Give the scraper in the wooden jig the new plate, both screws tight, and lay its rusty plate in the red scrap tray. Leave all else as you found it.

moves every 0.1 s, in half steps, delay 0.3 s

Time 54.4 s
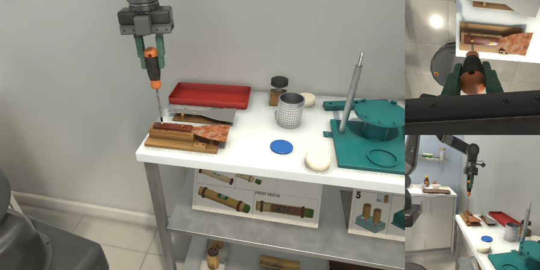C535 R468572419500600500598500483031e422470351

R498498502500614500500
R498498502500616500500
R498500502500616500500
R500500502502616500500
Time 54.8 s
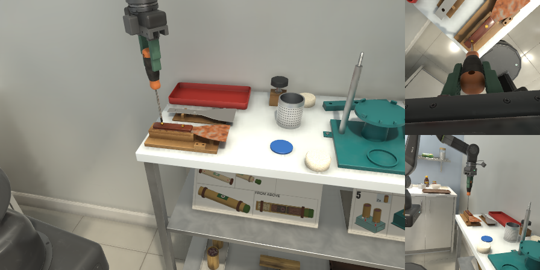C535 R467572420500600500550500414031e422470352

R500500502502608498500
R500504500500568500500
R500510498500516500500
R499508496500456500500
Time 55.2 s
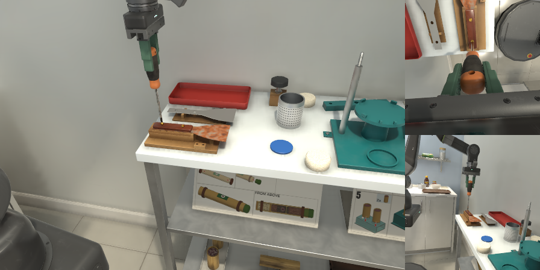C535 R467572420500600500466500406031e422470352

R497502495500410500500
R499502496500388500500
R499500496500384500500
R499498496500384500500
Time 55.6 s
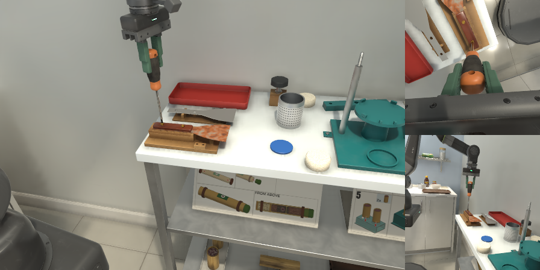C535 R467574420500600500452500412031e423470353

R501496496500384500500
R501496496500384500500
R503496496500384500500
R503500496500386500500
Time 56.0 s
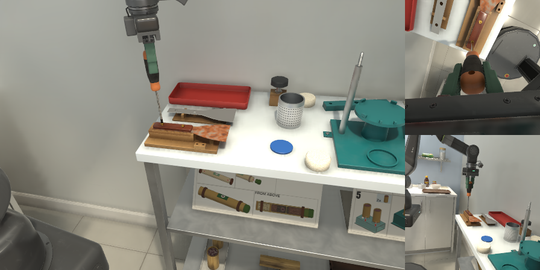C535 R467574420500600500534500406031e422470352

R503502496500386500500
R503502496500386498500
R502502498500384498500
R504502499500384498500
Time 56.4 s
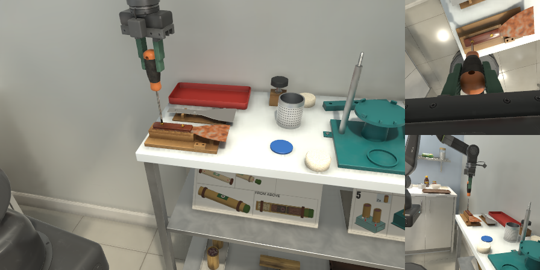C535 R468574419499600500594500465031e423470352

R504502501500386498500
R502502500500386498500
R502502502500384498500
R502502502500384498500
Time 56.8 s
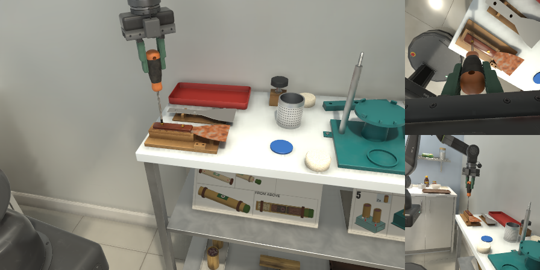C535 R468574419500600500587500549031e423470352

R502502502500386498500
R500502502500386498500
R500502502500384498500
R498502502500384498500
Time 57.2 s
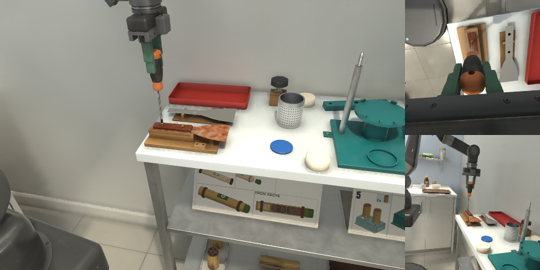C535 R469573420499600500519500598031e423471353

R498502502500392498500
R498502500500434498500
R500502498500476500500
hold
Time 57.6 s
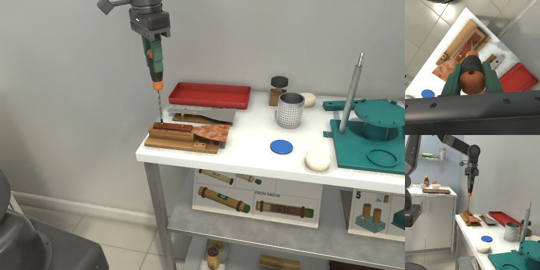C535 R469573421500600500438500578031e423471353

hold
R500492498500514498500
R500484498500528498500
R501486496500548498500
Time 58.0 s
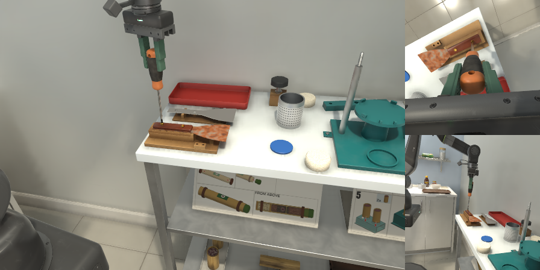C535 R468573421499600500417500556031e423471353

R501494496500570500500
R501498496500592500500
R501498496500608500500
R499498496500614500500
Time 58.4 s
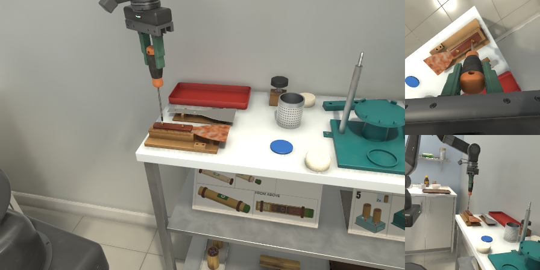C535 R469572421500600500430500572031e423470352

R499500494500616500500
R497500493500616500500
R497500495500616500500
R497498495500616500500
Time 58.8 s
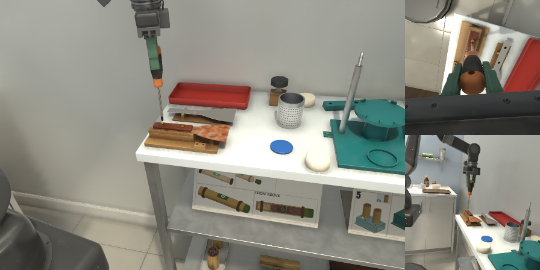C535 R469571420500600500511500599031e423470352

R497498495500616500500
R496500497500616500500
R494500499500616500500
R494500499500616500500
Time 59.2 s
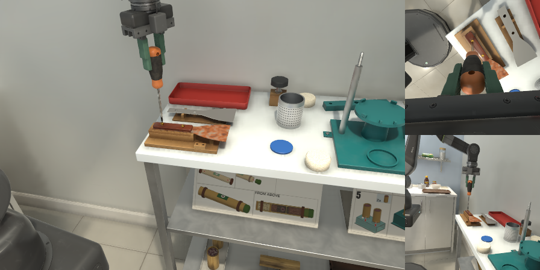C535 R469572419500600500577500564031e423470351

R496498497500614500500
R496498499500614500500
R496498501500616500500
R498500502500616500500
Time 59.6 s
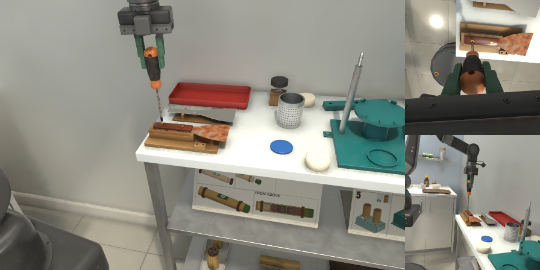C535 R468572419500600500598500483031e422470351

R498500502500616500500
R498500502500616500500
R498498502500616500500
R500498500500616500500
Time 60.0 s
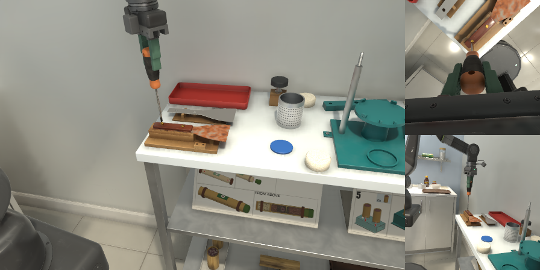C535 R467572420500600500551500414031e422470351

R500500500500608498500
R500506500500568498500
R498510500502516500500
R498506498502456500500
